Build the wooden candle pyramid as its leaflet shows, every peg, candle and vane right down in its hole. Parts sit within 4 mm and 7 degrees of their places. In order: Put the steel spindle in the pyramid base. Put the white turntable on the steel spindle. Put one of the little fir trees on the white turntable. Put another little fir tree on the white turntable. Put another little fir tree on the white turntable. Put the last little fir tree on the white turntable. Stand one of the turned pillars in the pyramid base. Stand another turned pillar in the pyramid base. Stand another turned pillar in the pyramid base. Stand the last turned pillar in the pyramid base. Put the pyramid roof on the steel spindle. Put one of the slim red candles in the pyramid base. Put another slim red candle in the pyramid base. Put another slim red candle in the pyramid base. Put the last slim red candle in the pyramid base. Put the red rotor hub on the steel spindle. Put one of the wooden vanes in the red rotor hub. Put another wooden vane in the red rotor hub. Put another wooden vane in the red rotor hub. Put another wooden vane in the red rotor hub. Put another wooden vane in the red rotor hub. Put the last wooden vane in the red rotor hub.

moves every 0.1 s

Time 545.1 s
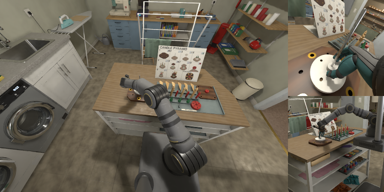C554 R495658383498592540599496513042t512510605i519565606m505565605e515581305

R524487479499501501500
R538486472497503501500i501500500
R551486468496504501500t500501500
R559488468495505500500
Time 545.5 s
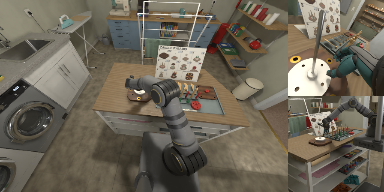C554 R507653374498593538599498511040t513512605i520566606m505565605e523567299

R563489468494506500500
R563490470493506501500
R562494476493507501500
R557498483493507501500e518487487
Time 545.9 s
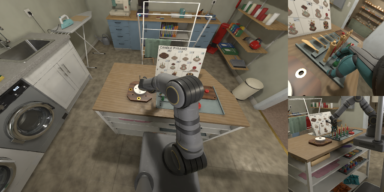C554 R531650363499595531600500504040t513513605i520566606m505565605e534556291

R542506490494505501500
R524511494
R511510497
hold
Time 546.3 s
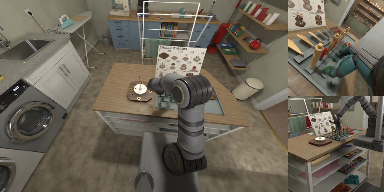C554 R542653359500596526600501499040t513513605i520566606m505565605e536555290

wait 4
R500500500
hold
hold
R500507501500501500500t500502500i500498500m500499500
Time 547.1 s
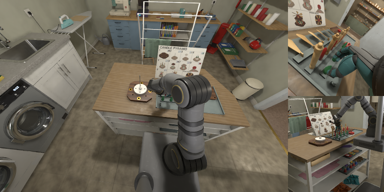C554 R542653359500597526600500499040t513513605i520566606m505565605e536555291

R500515501500501499500t500507499i499495499m500497499
R500525501t500502500i500498500m500499500
R500531500t501508499i499496499m500496499
R501528500t500499500i500501500m500499500
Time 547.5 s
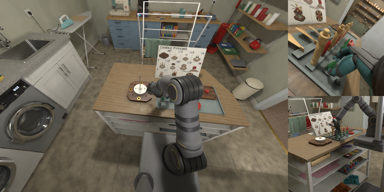C554 R542663359501597526600499499030t513519604i520561605m505562605e535559296

R501521500i500501500
R501511500500500500500i500501500
hold
hold
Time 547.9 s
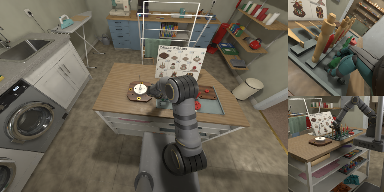C554 R542667359501597526600499498033t513516604i520562605m505562605e533562299

hold
Rt500504500i500496500m500496500
R501499500
Rt500504500i500496500m500496500
Rt500504500i500496500m500496500
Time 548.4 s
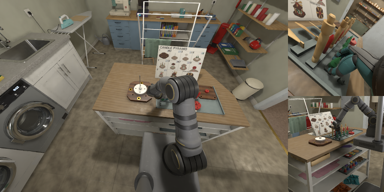C554 R542667359501597526600499498026t513520604i520559605m505559605e534562299

Ri500496500m501496500
Rt500503500i500496500m501496500
Rt500503500i500496500m500496500
Rt500499500i501500500m499500500
Rt500504499i500499499m500499499
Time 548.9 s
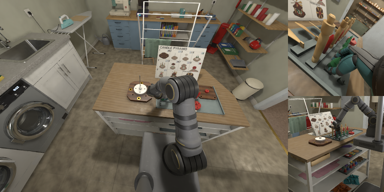C554 R542667359501597526600499498020t513522604i520555605m505555605e534562299

Rt501509498i499497499m500497499
Rt501511498i499496499m500496499
hold
R500495500i499494499m500495498
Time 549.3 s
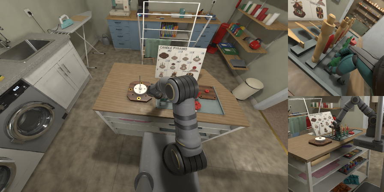C554 R542667359501597526600499498018t513524604i520555605m505555605e534562299

R500487500t500509498m500494498
R488482504500494500500
R469483509500484500500t500510497
R451485515500475500500
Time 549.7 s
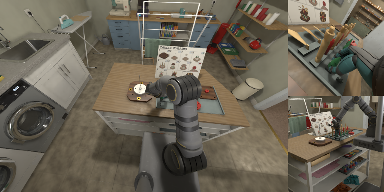C554 R537661361499597526600499507018t513523604i520554605m505554605e533560296

R440486519500471501500
R437484520500470501500
R436480520500470501500
R439479519501472501500
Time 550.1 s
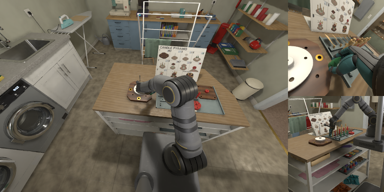C554 R513655368489597523590500544018t513523604i520554605m505554605e530559295

R442482518501475501500
R454493515500481501500
R470505510500490501500
R486511505500496501500
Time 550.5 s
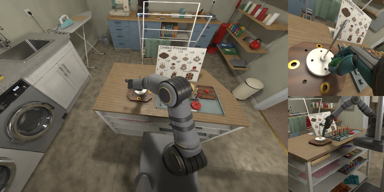C554 R495651373483597520576500565018t513523604i520554605m505554605e527562297

hold
R500502500
hold
hold
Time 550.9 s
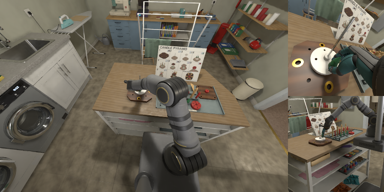C554 R493654374482596520575500566018t513523604i520554605m505554605e526564298

R501503500
R502507500
R501509500
R501509500e494504501
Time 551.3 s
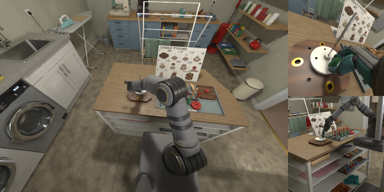C554 R493656374482596520575501566018t513523604i520554605m505554605e526564298

R501508500
R501507500
R501506500
R501505500
